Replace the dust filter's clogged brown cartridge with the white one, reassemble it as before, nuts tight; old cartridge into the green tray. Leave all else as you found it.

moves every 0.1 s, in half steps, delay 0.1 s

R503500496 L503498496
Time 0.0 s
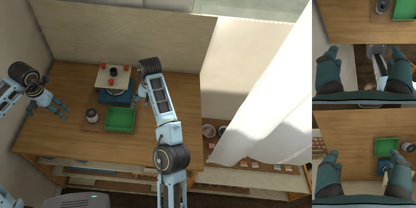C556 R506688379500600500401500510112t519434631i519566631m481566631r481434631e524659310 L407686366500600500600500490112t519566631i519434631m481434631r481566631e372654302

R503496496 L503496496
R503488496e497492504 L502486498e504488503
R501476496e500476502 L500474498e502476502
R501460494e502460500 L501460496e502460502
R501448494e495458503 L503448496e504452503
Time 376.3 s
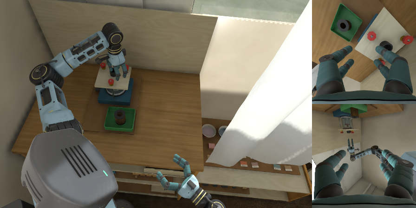C556 R526705318429500571429500429080t519452631i519548631m481548631r481452631e556690204 L469693428500600500448500585051t519533631i519467631m481467631r481533631e409659385

done
